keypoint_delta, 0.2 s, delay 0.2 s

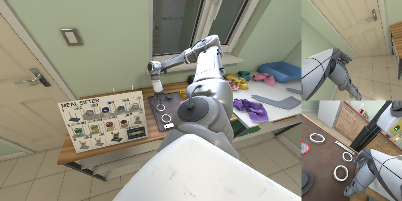R 62 533 548, 0 100 0, 21 0 -98, 57, tips 10 1 134, 16 101 136, 6 47 80, -11 43 72. L -621 254 -160, 0 100 0, 78 0 -62, 104, tips 9 10 133, 25 -112 135, 6 -113 135, -11 -113 131. Base. Head -51 45. Camera 626, 0 71 70, 100 0 0

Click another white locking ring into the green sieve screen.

R518526488500500500500500500t500500500i500499500m500499499r500500500 L500501500 B500500500 E501500
